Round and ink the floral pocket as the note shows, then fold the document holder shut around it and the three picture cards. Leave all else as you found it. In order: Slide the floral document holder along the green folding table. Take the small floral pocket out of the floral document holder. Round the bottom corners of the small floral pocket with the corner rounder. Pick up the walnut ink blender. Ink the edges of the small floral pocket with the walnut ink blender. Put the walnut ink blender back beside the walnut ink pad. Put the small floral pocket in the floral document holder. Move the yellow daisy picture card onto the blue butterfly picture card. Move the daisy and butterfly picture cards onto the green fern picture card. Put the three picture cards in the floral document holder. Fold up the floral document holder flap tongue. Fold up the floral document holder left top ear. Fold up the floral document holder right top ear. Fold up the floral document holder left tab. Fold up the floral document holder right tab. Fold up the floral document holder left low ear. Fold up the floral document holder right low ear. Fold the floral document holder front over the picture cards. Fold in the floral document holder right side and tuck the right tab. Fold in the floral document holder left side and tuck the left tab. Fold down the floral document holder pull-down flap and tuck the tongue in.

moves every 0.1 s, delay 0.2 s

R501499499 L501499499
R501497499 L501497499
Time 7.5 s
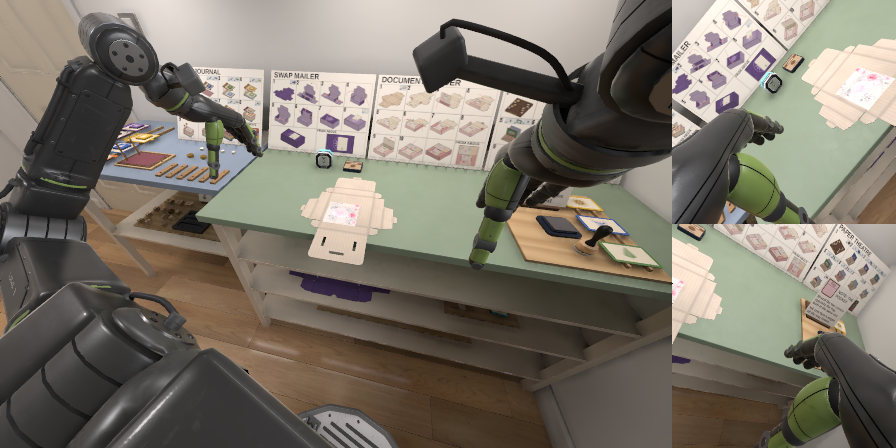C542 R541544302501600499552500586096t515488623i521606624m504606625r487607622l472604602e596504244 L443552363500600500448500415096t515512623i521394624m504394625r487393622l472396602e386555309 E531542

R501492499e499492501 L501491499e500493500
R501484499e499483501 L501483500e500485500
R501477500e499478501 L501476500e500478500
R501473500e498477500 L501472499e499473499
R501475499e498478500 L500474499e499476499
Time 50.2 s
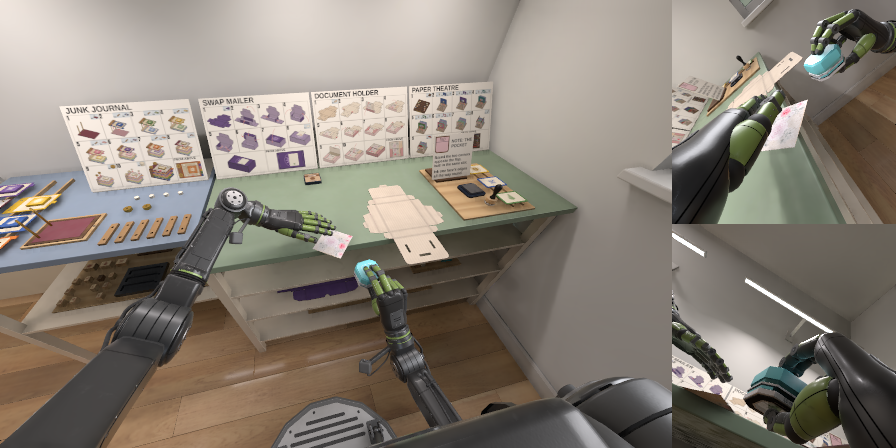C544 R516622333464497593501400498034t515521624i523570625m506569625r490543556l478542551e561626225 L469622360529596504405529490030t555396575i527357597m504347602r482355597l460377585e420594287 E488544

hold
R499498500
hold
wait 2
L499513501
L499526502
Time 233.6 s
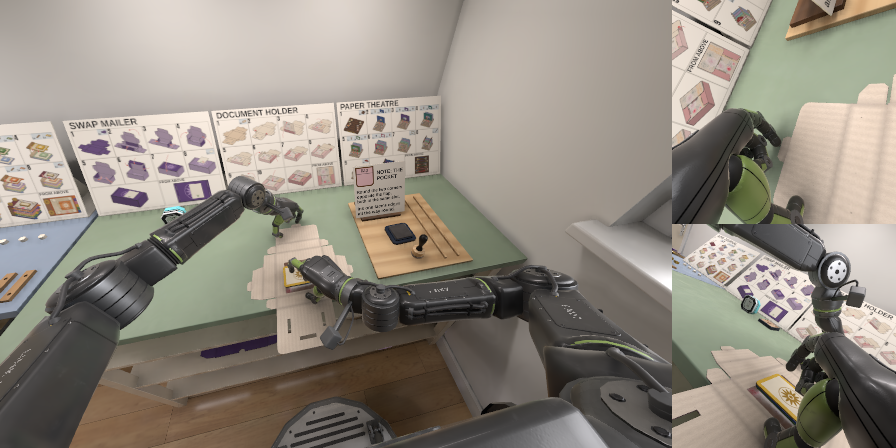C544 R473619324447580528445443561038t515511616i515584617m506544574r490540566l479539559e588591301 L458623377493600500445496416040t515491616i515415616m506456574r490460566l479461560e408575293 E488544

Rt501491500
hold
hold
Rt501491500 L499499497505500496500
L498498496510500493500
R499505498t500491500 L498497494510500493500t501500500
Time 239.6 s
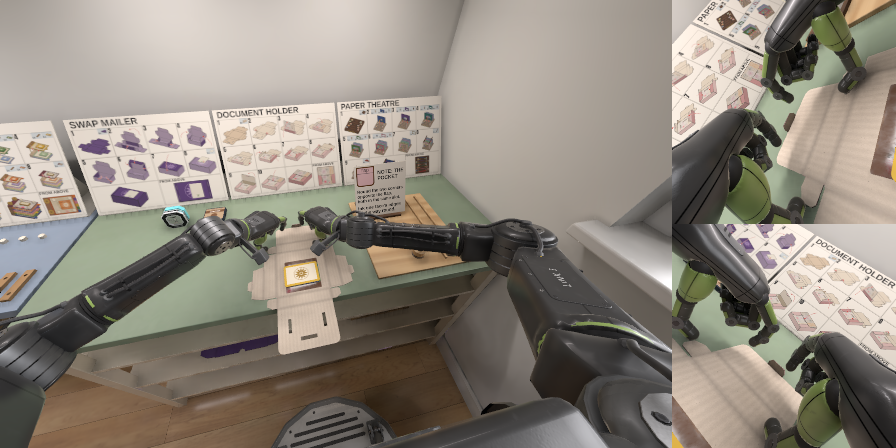C544 R474620368463589526445456571038t515511615i515584617m506544574r490540566l479539559e578576316 L449620364500595531449527418041t514492616i515416616m506456574r490460566l479461560e387584272 E488544

L507490502501492489500
L509494502502491486500t504497499e503511495
L509499502503490485500
Rt500491500 L508507502503490486500
Rt500490500 L506511501504492488500t500502501
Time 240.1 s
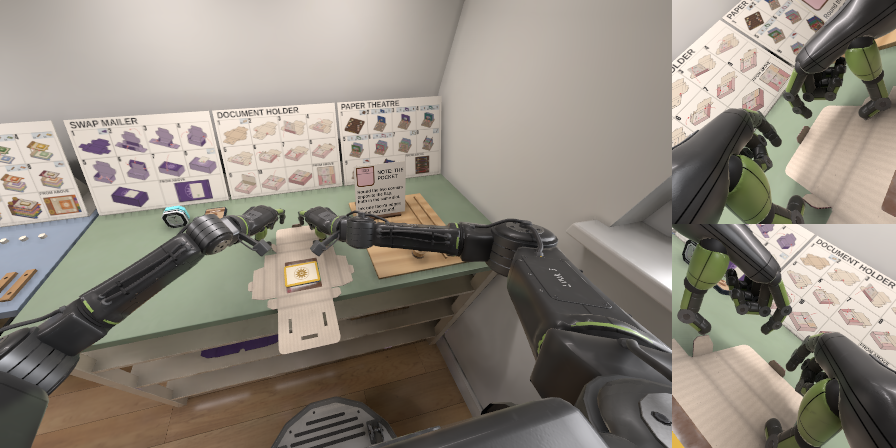C544 R474621368463589526445456571038t514511614i515584617m506544574r490540566l479539559e578576316 L452615365514593534466536413038t517489615i515416616m506456574r490460566l479461560e388588270 E488544

L503511501503495493500t499502501
Rt500489500 L501509500t498502501
L501505500
L500504499t498501500
Rt500490500 Lt497502500
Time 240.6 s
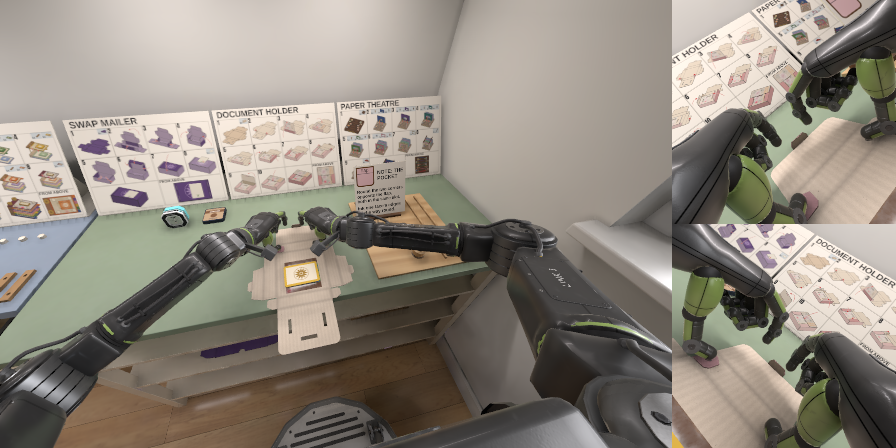C544 R474621368463589526445456571039t515510614i515584617m506544574r490540566l479539559e578576316 L454619366523589539480544412039t518490615i515416616m506456574r490460566l479461560e391595267 E488544

hold
R502505499t500489501i500502501 Lt497503501
R501499499 Lt497503501
R502493498500499499500t500491499i500500499
R508494499502495494500t500492500 Lt496504501
R513497501504492489500t499500500e505471506
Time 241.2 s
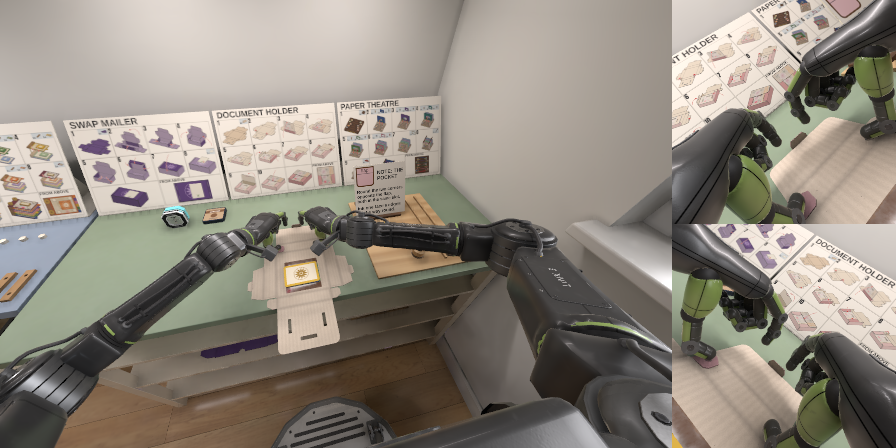C544 R474620368463589526445457571044t515505615i515586618m506544574r490540566l479539559e578574316 L455619366523589539480543412038t516489615i515416616m506456574r490460566l479461560e391595267 E488544

R515498501504490486500t500507502e504465507
R516499501504489485500t500508501 Lt496504501
R516500501504489485500t500506501
R515499501504490486500
R509499500502494491500 Lt496505501
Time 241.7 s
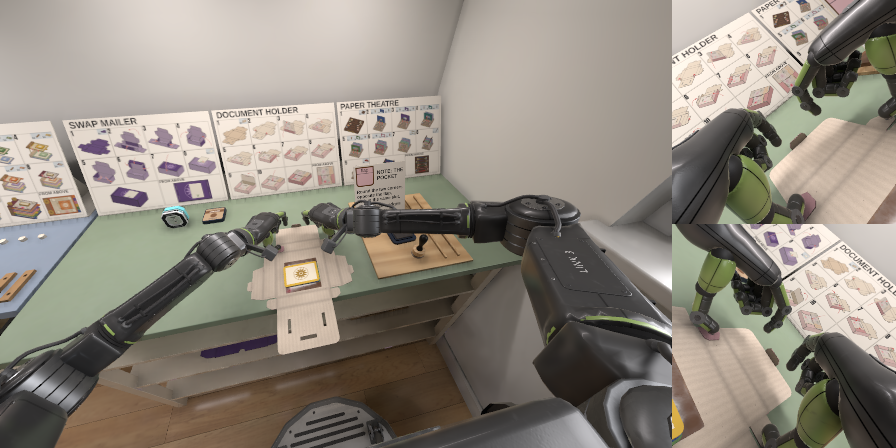C544 R482619368479594527426467558041t515507615i515584616m506544574r490540566l479539559e580558319 L455619366523589539480543412039t516490615i515416616m506456574r490460566l479461560e391595267 E488544

R503499500500498496500
hold
Lt496505501
hold
hold
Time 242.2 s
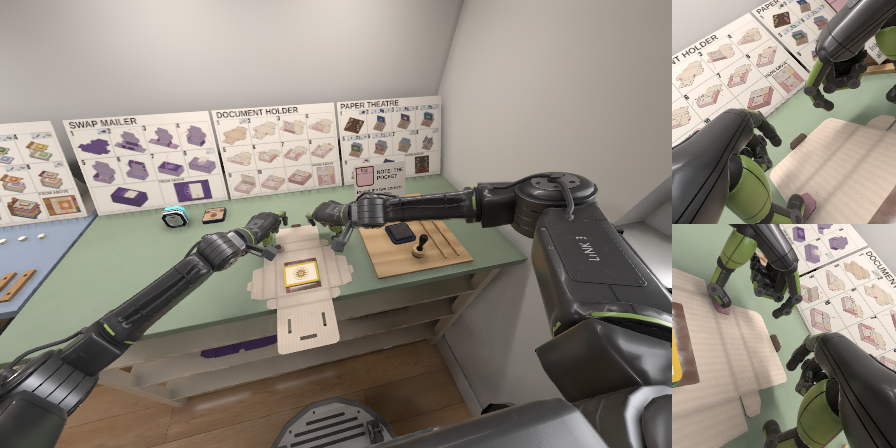C544 R486619369488595528418474551040t515509616i515584616m506544574r490540566l479539559e579553319 L455619366523589539480543412039t515490615i515416616m506456574r490460566l479461560e391595267 E488544

R499499499
R498500499
hold
Lt496506500
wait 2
R500505499
R501510500 Lt497505500
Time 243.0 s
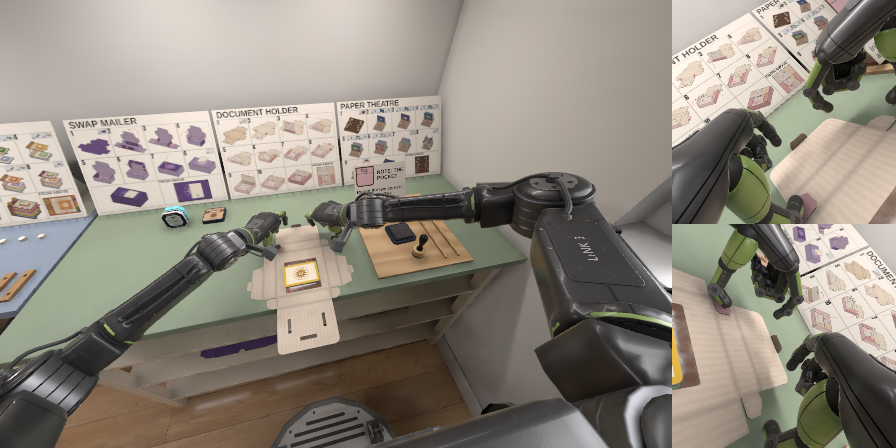C544 R485620369488595528418474551040t515509616i515584616m506544574r490540566l479539559e579553320 L455619366523589539480543412040t514491615i515416616m506456574r490460566l479461560e391595267 E488544

R500507500
hold
R500501499 Lt498504500
hold
Lt499504500
R498501498 L498505499
R496500497
R494500497t501500500 Lt499505500
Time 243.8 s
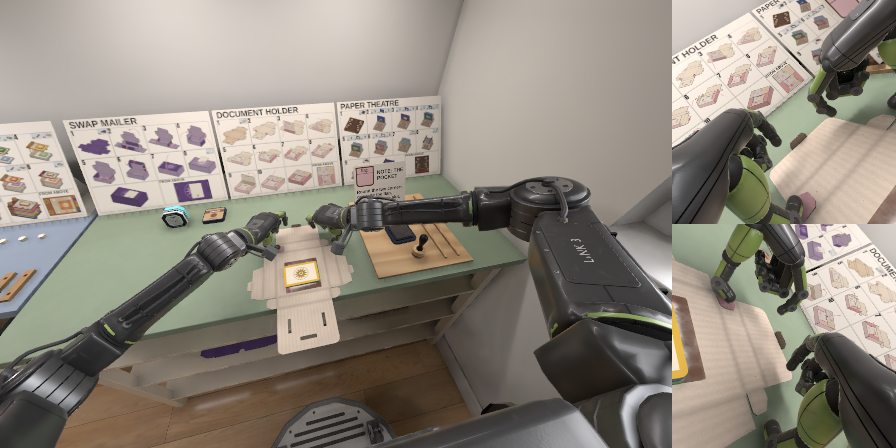C544 R486622369488595528418474552039t515510615i515584616m506544574r490540566l479539559e579555320 L455619366523589539480544412039t514490614i515416616m506456574r490460566l479461560e391595267 E488544

R494500497 Lt499506500
R495500497
R495500496t502499500 Lt499507500
L499504499
Lt500507500
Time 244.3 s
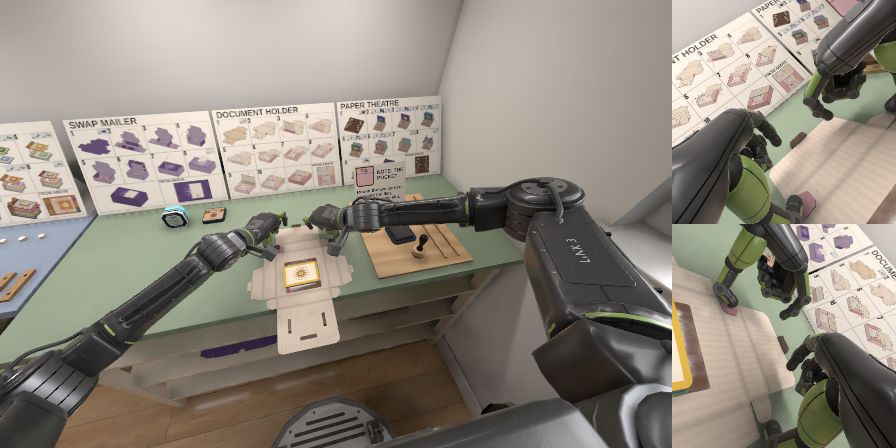C544 R483622368488595528418475552039t514510615i515584616m506544574r490540566l479539559e577556320 L454619366523589539480543412039t514490614i515416616m506456574r490460566l479461560e391595267 E488544

Lt500508501
Rt503499501 Lt500509501
Lt500510501
R498499499 L499505498t500511500
Lt500509500
R498500499t504499500 L499506498t500512500
Rt504500500 Lt500508500
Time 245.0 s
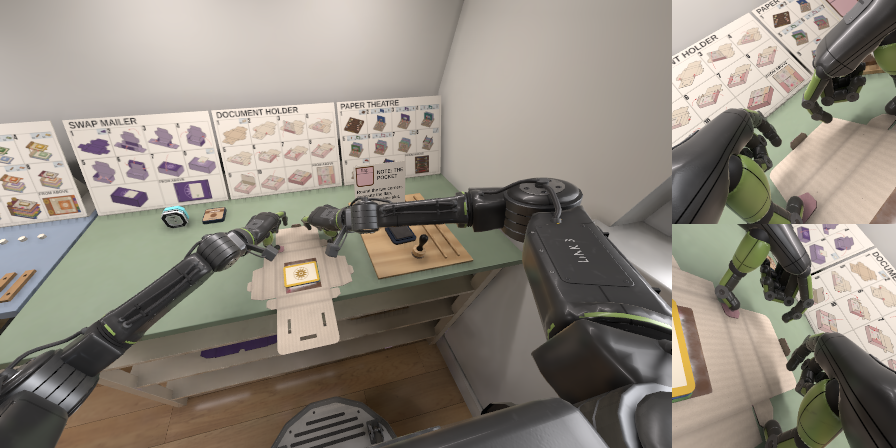C544 R482622367488595528418475551040t514509616i515584616m506544574r490540566l479539559e577556320 L454619366523589539480544412041t514492613i515416616m506456574r490460566l479461560e391595267 E488544

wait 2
R499496499500502501500
R499492499500504502500t505501500 Lt501508500
R499489500499504504500t504501500
R497489500498504505500
R495489500498506507500 Lt501508501
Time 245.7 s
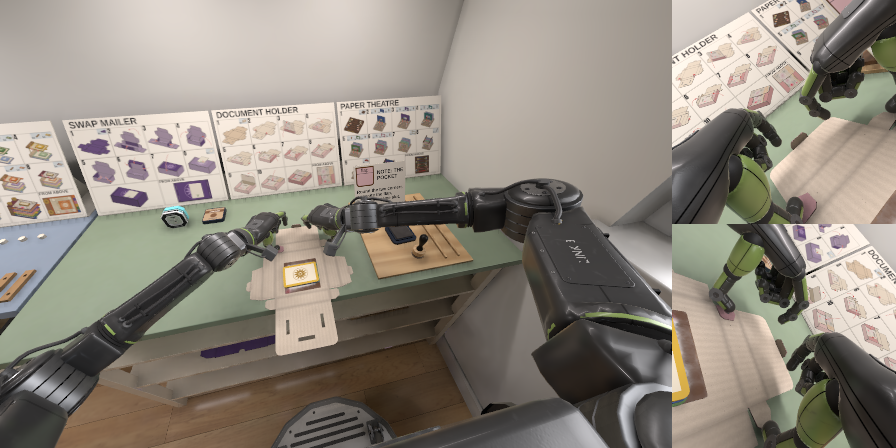C544 R482620367487595528421473555041t516508616i515584616m506544574r490540566l479539559e578557320 L454619366523589539479544412041t515492613i515416616m506456574r490460566l479461560e391595267 E488544

R494490499497508510500t502502499
R493494499497509513500
R493498500497510515500
R494503500498510514500
R495508499499508512500t499500500e501529492
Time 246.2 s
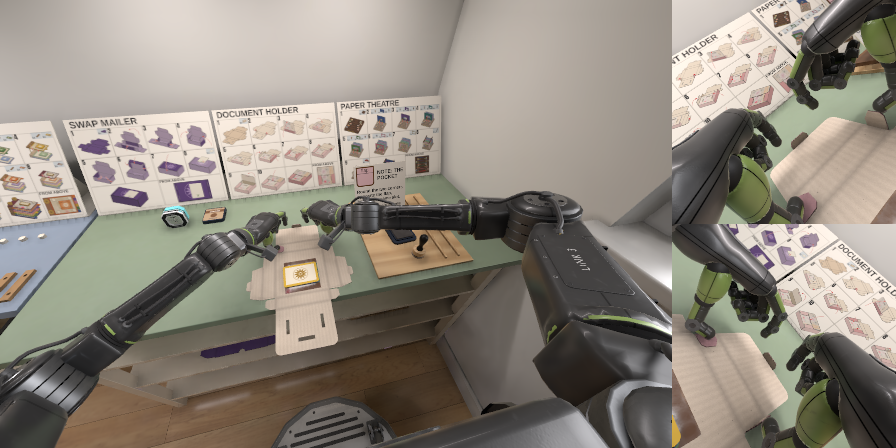C544 R479616367472593525436463567039t518510615i515584616m506544574r490540566l479539559e580565318 L454619366523589539479544412041t515492613i515416616m506456574r490460566l479461560e391595267 E488544

R497511498499505508500e500523493
R499510499500503504500e499514496
R500506499t499499500
Rt498499501
Rt498498501
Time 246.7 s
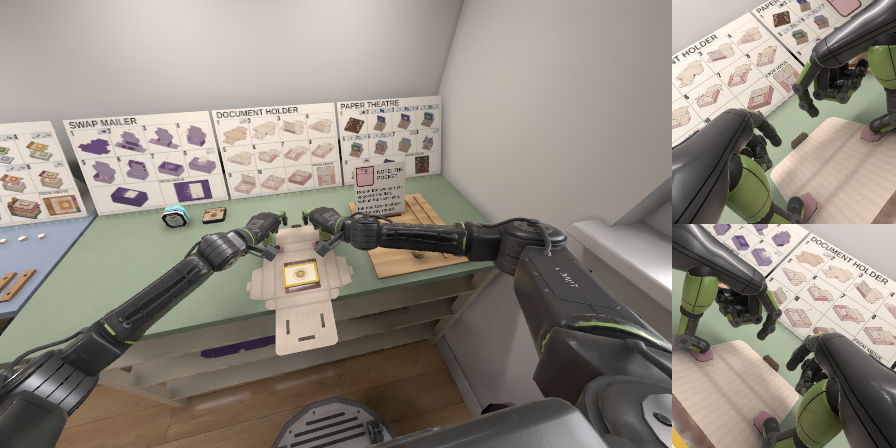C544 R477620367463589527447456572038t516511614i515584616m506544574r490540566l479539559e580574315 L454619367523589539479544412041t515492613i515416616m506456574r490460566l479461560e391595267 E488544

R500502500t498497501
R500501500t498495503i499502503 L500504498t501509501i500499501
R500495500 L500498498
R500487500t498495503i500501502 L500490498
R501482500t499495502 L499483499
R502480497501499499500t500501498i500498497 L498480497t500499500i500501499
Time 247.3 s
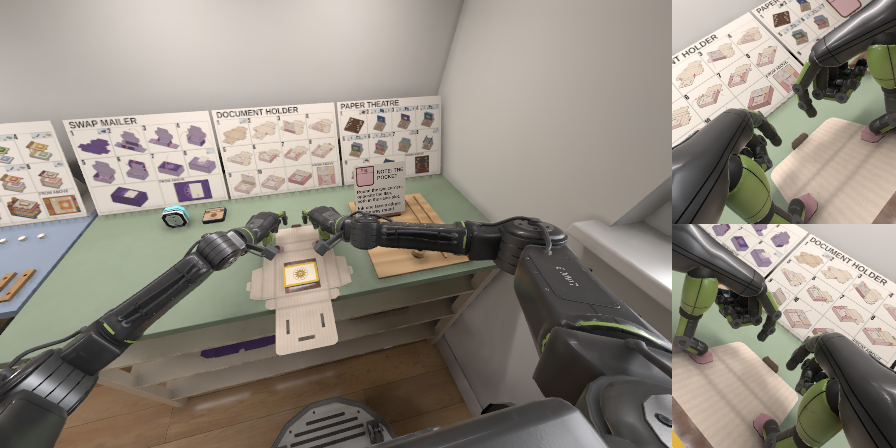C544 R477618367463589527447456573043t514507618i515586619m506544574r490540566l479539559e581573315 L455618366523589538479543412048t516498614i515415617m506456574r490460566l479461560e390595267 E488544

R508486485502493495500t501506498i500496500m500500499 L493486483501506504500t499492501
R515493473503488491500t501503498i500499499m500500499 L487494468500512509500t499491501
R519498467504486489500t500501499i500500499m500500501 L483497462499514512500
R519499466504486488500t500499499m500500501e518475494 L483497461499515512500
R519499467504486488500 L483498461499516512500
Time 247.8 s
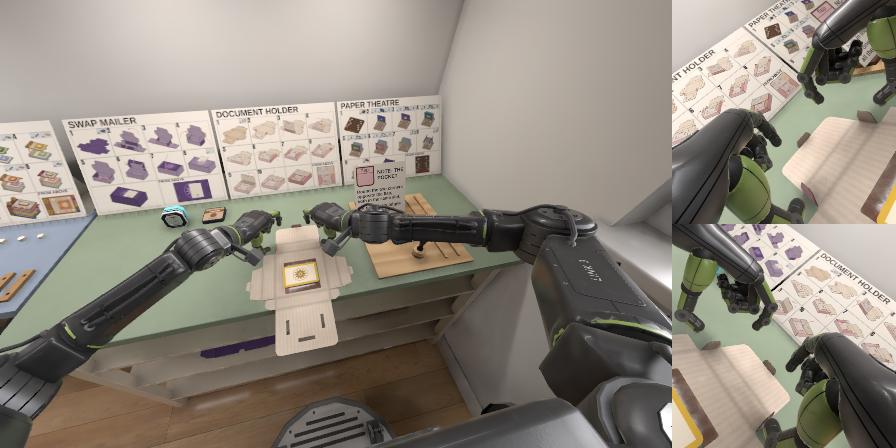C544 R483613358470592526433460562039t515510616i515584617m506544574r490540566l479539559e588564314 L449612355518592536464540416041t515492615i515416616m506456574r490460566l479461560e381587262 E488544

R518499468503486488500 L484498462499515512500
R517504470503487489500 L485501463499514512500
R514508474503488491500 L487505466498513510500
R507514483501493494500 L493513478499509506500
R501518493500497497500 L499519491499504503500
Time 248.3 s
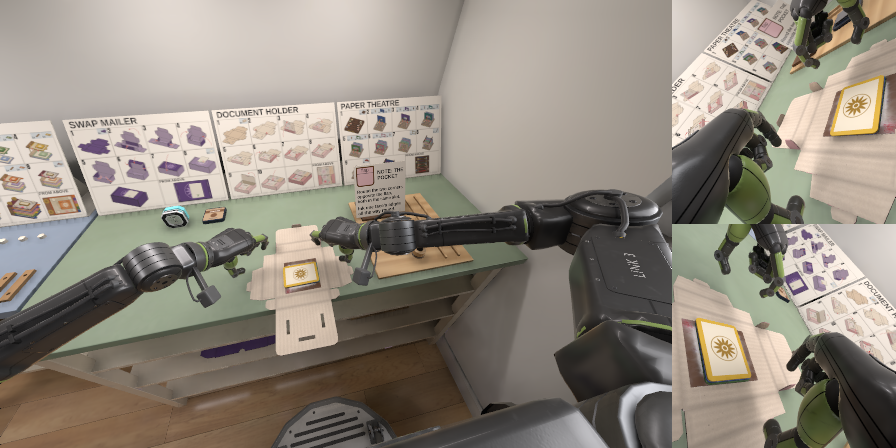C544 R492614342482595527413472541039t515510615i515584616m506544575r490540566l479539559e596555310 L441613336507595531436528429040t515491615i515416616m506456574r490460566l479461560e369575250 E488544

R499513499 L501515498
R500504500
hold
hold
hold
